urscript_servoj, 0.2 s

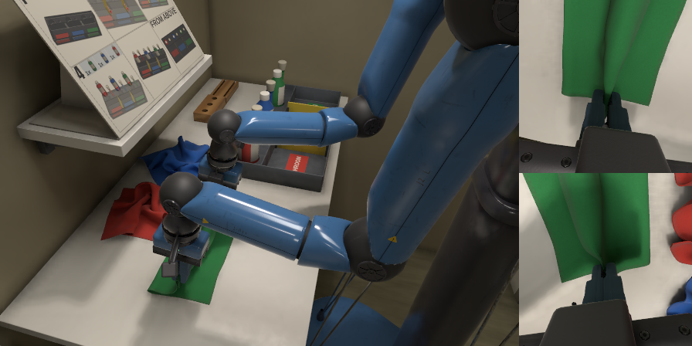R joints -26 7 89 -3 -91 -64, 470 -41 56, 11 0 -99, 99 -1 11, 4. L joints -4 1 97 0 -92 -86, 470 187 57, 11 0 -99, -99 1 -11, 8. Torso joints 767. Base. Camera 213 625 704, 17 -77 -62, -97 -24 3
servoj([-0.4467, 0.1307, 1.5620, -0.0503, -1.5902, -1.1207]) # right
rq_move(245) # right
servoj([-0.0778, 0.0251, 1.6924, -0.0078, -1.6041, -1.5014]) # left
rq_move(233) # left
set_torso([0.767])
set_base([0.000, 0.000, 0.0000])

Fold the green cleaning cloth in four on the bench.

servoj([-0.4501, 0.1218, 1.5394, -0.0468, -1.5709, -1.1156]) # right
rq_move(255) # right
servoj([-0.0763, 0.0140, 1.6694, -0.0050, -1.5797, -1.5024]) # left
rq_move(242) # left
set_base([0.000, 0.000, 0.0002])
